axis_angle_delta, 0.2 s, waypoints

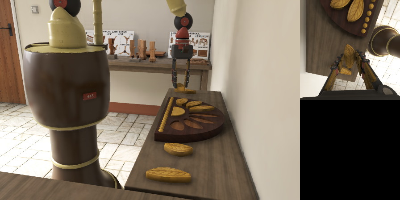R 375 389 837, 1 1 -100, -60 -80 -1, 39. Camera 1071 -457 1103, -70 65 -31, 68 74 2

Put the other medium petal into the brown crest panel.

position: 3.3 -3.2 2.0; rotation: -0.11 0.10 0.99 2.8; gripper: 3.0
